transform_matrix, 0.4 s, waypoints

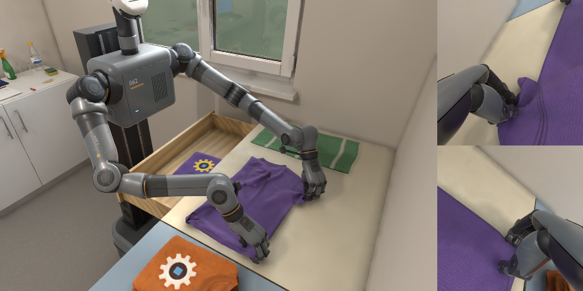R 700 -159 149, 0 0 -100, 100 4 0, 36, tips 17 21 123, 26 73 125, 6 73 125, -15 73 121. L 744 161 150, 0 0 -100, -80 59 0, 0, tips 15 -37 124, 24 -51 125, 6 -51 125, -13 -48 121. Base. Camera 957 -645 911, -51 65 -57, 79 61 -2
right matrix: -0.042 0.999 0.001 0.700 0.999 0.042 0.005 -0.159 0.005 0.001 -1.000 0.149; gripper: 0.036; thumb: 0.017 0.021 0.123; index: 0.026 0.073 0.125; middle: 0.006 0.073 0.125; ring: -0.015 0.073 0.121
left matrix: -0.594 -0.805 0.005 0.744 -0.805 0.594 0.000 0.161 -0.003 -0.004 -1.000 0.150; gripper: 0.000; thumb: 0.015 -0.037 0.124; index: 0.024 -0.051 0.125; middle: 0.006 -0.051 0.125; ring: -0.013 -0.048 0.121
base: 0.000 0.000 0.000

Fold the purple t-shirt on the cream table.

right matrix: -0.041 0.999 -0.003 0.700 0.999 0.041 0.004 -0.159 0.004 -0.003 -1.000 0.144; gripper: 0.024; thumb: 0.017 0.027 0.123; index: 0.025 0.064 0.125; middle: 0.006 0.065 0.125; ring: -0.015 0.066 0.121
left matrix: -0.594 -0.805 -0.002 0.744 -0.805 0.594 0.002 0.162 0.000 0.002 -1.000 0.145; thumb: 0.023 -0.078 0.102; index: 0.022 -0.026 0.112; middle: 0.006 -0.039 0.118
